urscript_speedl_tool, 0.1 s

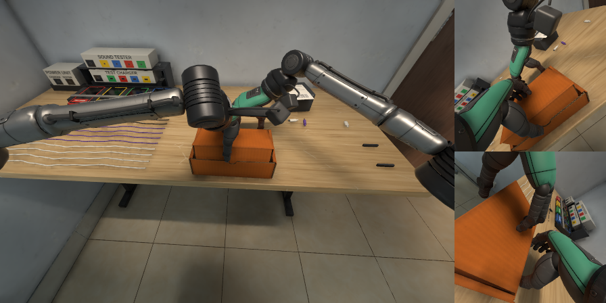R 55 338 437, 2 99 13, -99 0 13, 69, tips 15 5 124, 21 89 126, 4 89 125, -13 89 122, -28 91 109. L 9 301 329, 3 100 8, -20 9 -98, 75, tips 15 -2 125, 21 -92 126, 4 -92 125, -13 -91 122, -28 -93 108. Base. Head 0 31. Camera 1195, 0 71 70, 100 0 0

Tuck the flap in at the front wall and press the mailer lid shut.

speedl(in_tool([0.000, 0.000, 0.000, 0.00, 0.00, 0.00]), a=5) # right
rq_move(73) # right
set_thumb([0.000, 0.000, 0.000]) # right
set_index([0.000, 0.000, 0.000]) # right
set_middle([0.000, 0.000, 0.000]) # right
set_ring([0.000, 0.000, 0.000]) # right
set_little([0.000, 0.000, 0.000]) # right
speedl(in_tool([0.005, 0.018, 0.032, -0.24, 0.00, -0.02]), a=5) # left
rq_move(51) # left
set_thumb([0.000, 0.000, 0.000]) # left
set_index([0.000, 0.000, 0.000]) # left
set_middle([0.000, 0.000, 0.000]) # left
set_ring([0.000, 0.000, 0.000]) # left
set_little([0.000, 0.000, 0.000]) # left
set_base([0.000, 0.000, 0.00])
set_head([0.00, 0.00])
